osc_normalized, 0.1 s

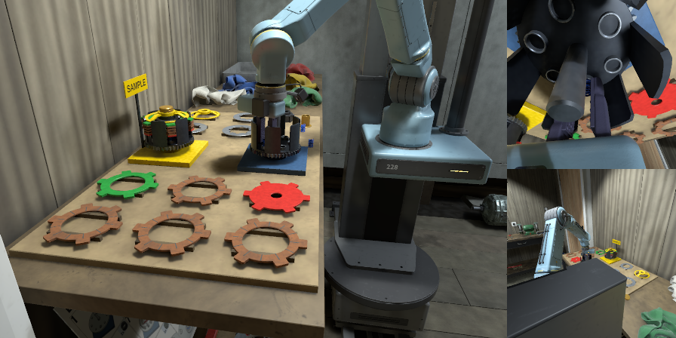R 441 -377 80, 0 -1 -100, 49 87 -1, 17. Base. Camera 1194 -283 343, -90 -15 -41, -17 99 0

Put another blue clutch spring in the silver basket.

[0.003, 0.008, 0.063, 0.000, 0.000, 0.000, 0.54, 0.000, 0.000, 0.000]
